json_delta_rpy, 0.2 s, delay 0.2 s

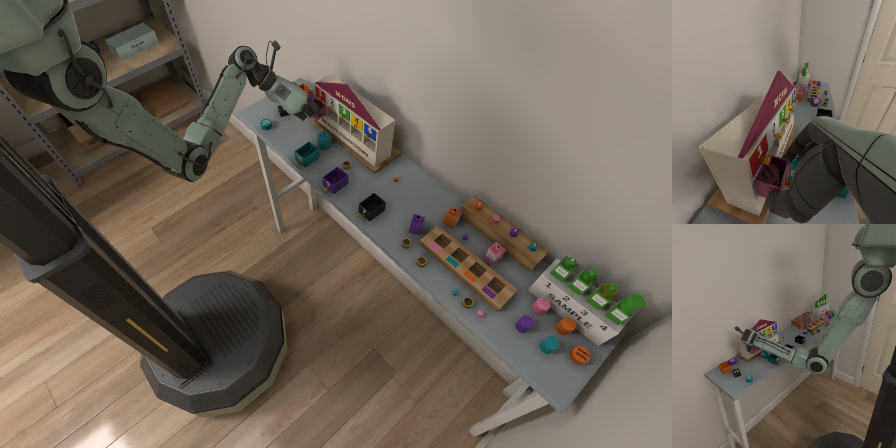R 662 101 109, 56 2 -83, 2 -100 0, 27, tips 19 25 148, 20 88 149, 8 54 76, -14 52 67. Base. Camera 72 -767 1008, 34 44 -83, 77 -63 -2

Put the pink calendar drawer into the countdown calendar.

{"arm": {"position": {"x": 1.8, "y": -0.1, "z": 0.2}, "grip": 0.10}}
